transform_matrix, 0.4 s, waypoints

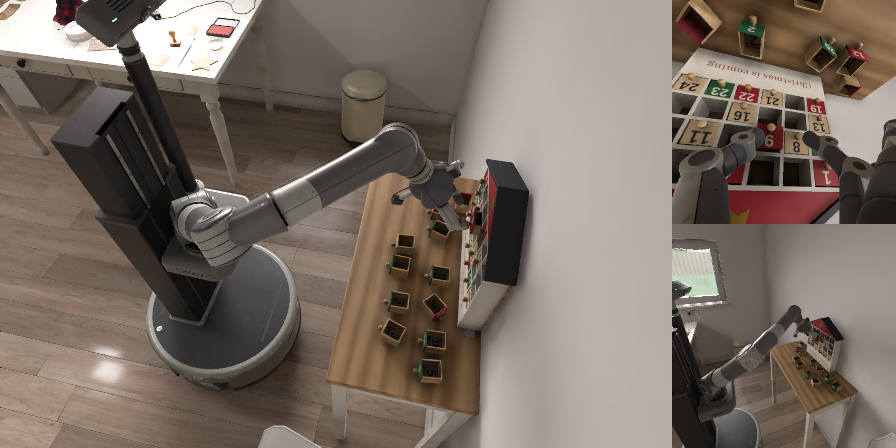R 763 70 220, 62 16 -77, -24 97 1, 50, tips 0 -38 176, 30 124 157, 0 36 178, -30 125 157. Base. Camera 627 -616 1050, -14 56 -81, 97 24 -1
matrix: -0.745 -0.240 0.622 0.763 -0.181 0.971 0.158 0.070 -0.642 0.005 -0.767 0.220; gripper: 0.050; thumb: 0.000 -0.038 0.176; index: 0.030 0.124 0.157; middle: 0.000 0.036 0.178; ring: -0.030 0.125 0.157
base: 0.000 0.000 0.000

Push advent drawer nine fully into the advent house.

matrix: -0.746 -0.240 0.621 0.785 -0.182 0.971 0.155 0.085 -0.640 0.003 -0.768 0.219; middle: 0.000 0.035 0.178; ring: -0.030 0.124 0.157
